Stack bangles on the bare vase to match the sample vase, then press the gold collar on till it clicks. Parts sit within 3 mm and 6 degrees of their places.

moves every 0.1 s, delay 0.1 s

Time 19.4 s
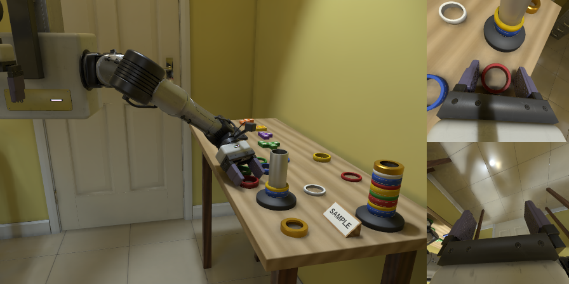C517 R384531422500600500400500497094e303496430 L527592457549557434420500440063e458521438

hold
hold
L500487500
L501472499
L503458495500501500500e492469500
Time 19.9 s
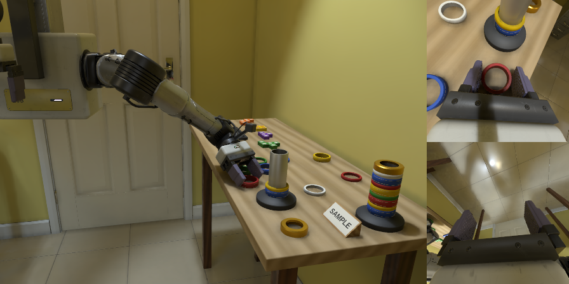C517 R384531422500600500400500497094e303496430 L527591458549557435420500440057e458520438

L504452492e491464502
L505449491500502500500
L506450490500502500500
L510454483500503500500
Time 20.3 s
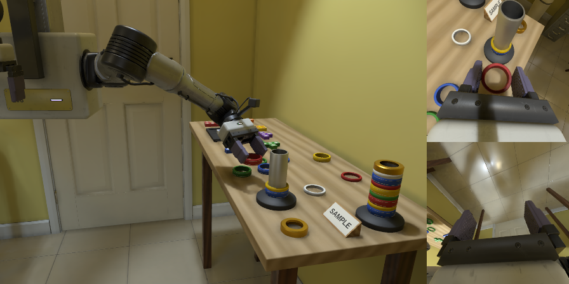C517 R384531422500600500400500497094e303496430 L529572455548557434419500441057e453506438

L515461475499505500500e494477505
L521475465500508500500e502487505
L524489460500509500500e508500503
L522498464500507500500e510506502
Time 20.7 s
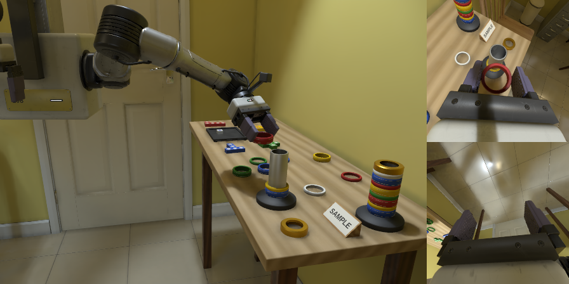C517 R384531422500600500400500497094e303496430 L535556445543558430415500448057e450497439

L516503473499505500500e510507502
L509503485
L503502495500501499500
hold
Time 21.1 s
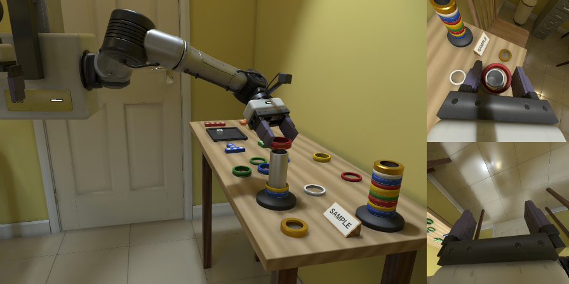C517 R384531422500600500400500497094e303496430 L542556434537557427411500454057e454499440

hold
L500507500
L501513499
L500517499
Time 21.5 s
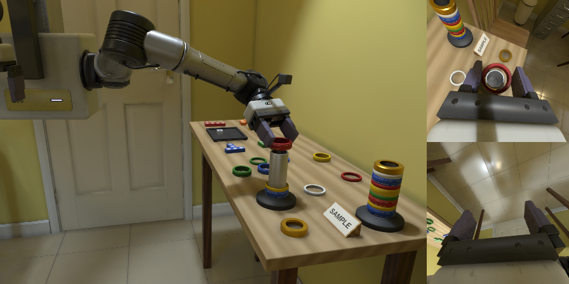C517 R384531422500600500400500497094e303496430 L542557433537557427411500455057e454500440

L500518500
L500524500
L500529500e508515500
L500532501
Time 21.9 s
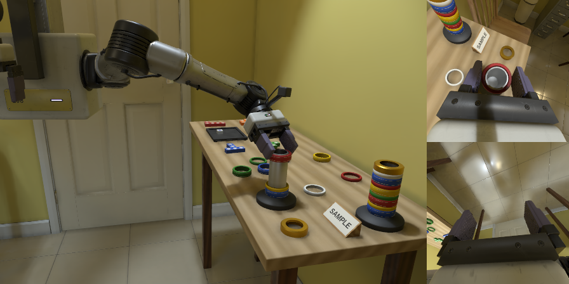C517 R384531422500600500400500497094e303496430 L542565433537557427411500455057e455506439

L500531500
L500528500
L500522500500500500515
L500513501
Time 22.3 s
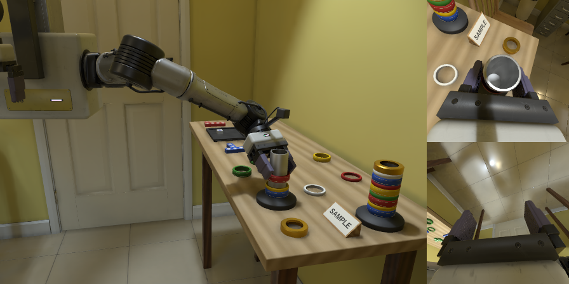C517 R384531422500600500400500497094e303496430 L542578433537557427411500455057e458513439

hold
hold
hold
hold
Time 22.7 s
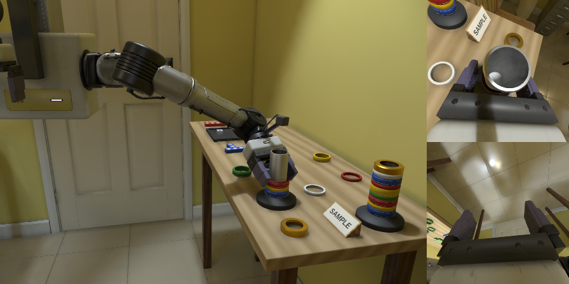C517 R384531422500600500400500497094e303496430 L542581433537557427411500455072e459516439

hold
hold
L494498512
L489497526e501494501
L489497539500497500500e506492504
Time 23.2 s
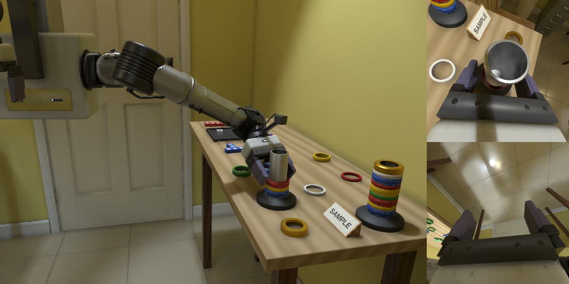C517 R384531422500600500400500497094e303496430 L541581436537557427411500455072e459516439

L493498547500494501500
L497500551500491501500
L501502552500490500500
L503503553500489500500e521503511
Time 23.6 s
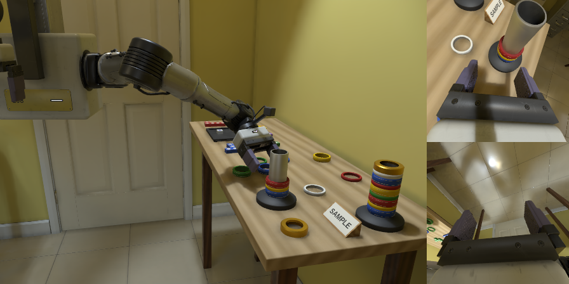C517 R384531422500600500400500497094e303496430 L538580456544557431416500446072e462514441

L503502553500488500500e523502514
L503502552500488500500e524503516
L504503552500489500500e524505515
L504502553500489500500e526507518
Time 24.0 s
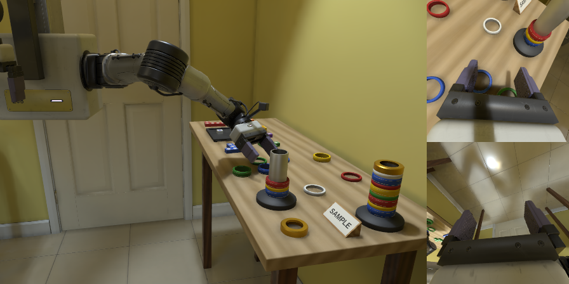C517 R384531422500600500400500497094e303496430 L539581478555557439426500433072e471515446

L503502551500489500500e525507519
L502502543500490500500e521505517
L502501533501492500500e515503513
L501501518
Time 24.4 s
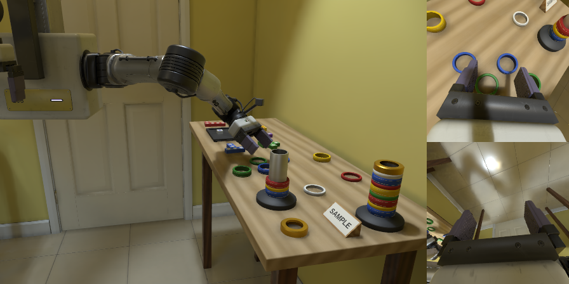C517 R384531422500600500400500497094e303496430 L540582497563557448436500423072e481518454

L501501506
hold
hold
L500511500
L501521501
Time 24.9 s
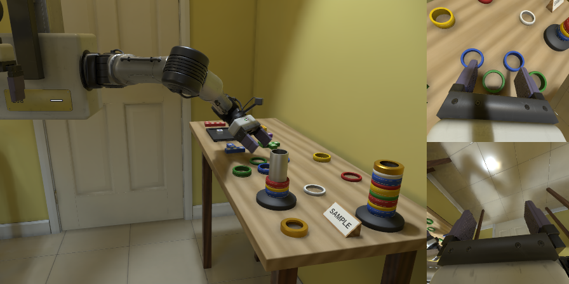C517 R384531422500600500400500497094e303496430 L540582500564557450438500421072e483518456

L501525501
L500521501500500500478
L500515500
L500508500
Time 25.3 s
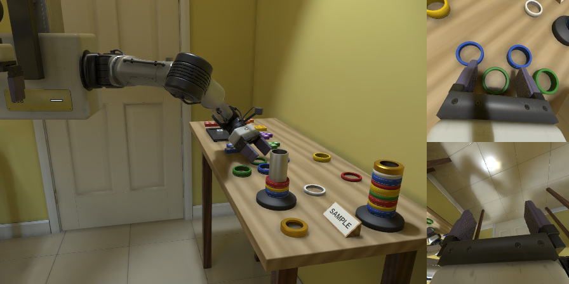C517 R384531422500600500400500497094e303496430 L541591501564557449438500422072e486523458

hold
L500501500
hold
hold
